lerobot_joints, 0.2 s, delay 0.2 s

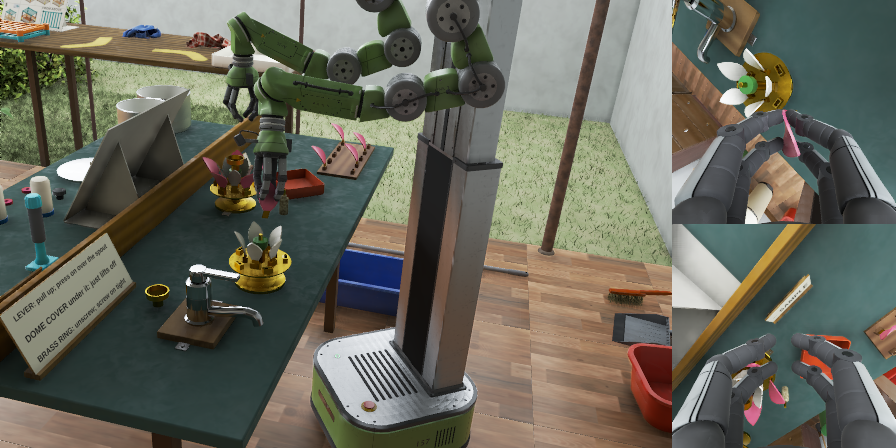R joints 29 -31 84 59 121 146 -99, 399 -378 210, -1 0 -100, -98 -19 1, 16, tips 18 -16 146, 18 16 146, -18 17 147, -18 -16 146. L joints -27 -30 91 35 115 121 -106, 464 116 168, 15 38 -91, 5 -93 -37, 0, tips 19 7 145, 18 -7 146, -18 -6 146, -18 7 146. Torso joints 812. Base. Camera 881 1496 796, -36 -83 -43, -93 37 6
{"right_j1.pos": 29.4, "right_j2.pos": -31.4, "right_j3.pos": 84.4, "right_j4.pos": 58.7, "right_j5.pos": 121.0, "right_j6.pos": 146.3, "right_j7.pos": -99.5, "right_grip.pos": 13, "right_thumb_x.pos": 18.3, "right_thumb_y.pos": -15.9, "right_thumb_z.pos": 146.5, "right_index_x.pos": 18.4, "right_index_y.pos": 16.1, "right_index_z.pos": 146.1, "right_middle_x.pos": -18.4, "right_middle_y.pos": 16.5, "right_middle_z.pos": 146.6, "right_ring_x.pos": -18.4, "right_ring_y.pos": -15.9, "right_ring_z.pos": 146.3, "left_j1.pos": -27.1, "left_j2.pos": -30.2, "left_j3.pos": 91.3, "left_j4.pos": 34.8, "left_j5.pos": 114.7, "left_j6.pos": 120.8, "left_j7.pos": -106.1, "left_grip.pos": 0, "left_thumb_x.pos": 18.6, "left_thumb_y.pos": 7.0, "left_thumb_z.pos": 145.5, "left_index_x.pos": 18.4, "left_index_y.pos": -6.6, "left_index_z.pos": 145.6, "left_middle_x.pos": -18.4, "left_middle_y.pos": -6.3, "left_middle_z.pos": 146.1, "left_ring_x.pos": -18.4, "left_ring_y.pos": 7.4, "left_ring_z.pos": 145.6, "t1.pos": 812.0, "forward.pos": 0.0, "left.pos": 0.0, "turn_left.pos": 0.0}

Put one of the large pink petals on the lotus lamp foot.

{"right_j1.pos": 29.4, "right_j2.pos": -31.3, "right_j3.pos": 84.4, "right_j4.pos": 58.7, "right_j5.pos": 121.0, "right_j6.pos": 146.2, "right_j7.pos": -99.5, "right_grip.pos": 13, "right_thumb_x.pos": 18.3, "right_thumb_y.pos": -16.2, "right_thumb_z.pos": 146.2, "right_index_x.pos": 18.4, "right_index_y.pos": 16.2, "right_index_z.pos": 146.1, "right_middle_x.pos": -18.4, "right_middle_y.pos": 16.6, "right_middle_z.pos": 146.5, "right_ring_x.pos": -18.4, "right_ring_y.pos": -16.0, "right_ring_z.pos": 146.3, "left_j1.pos": -27.1, "left_j2.pos": -37.7, "left_j3.pos": 93.2, "left_j4.pos": 37.8, "left_j5.pos": 115.3, "left_j6.pos": 112.0, "left_j7.pos": -118.1, "left_grip.pos": 0, "left_thumb_x.pos": 18.0, "left_thumb_y.pos": -11.0, "left_thumb_z.pos": 135.5, "left_index_x.pos": 18.4, "left_index_y.pos": 18.9, "left_index_z.pos": 130.1, "left_middle_x.pos": -18.4, "left_middle_y.pos": 18.8, "left_middle_z.pos": 132.7, "left_ring_x.pos": -18.4, "left_ring_y.pos": -19.2, "left_ring_z.pos": 128.9, "t1.pos": 812.0, "forward.pos": 0.0, "left.pos": -0.2, "turn_left.pos": 0.0}
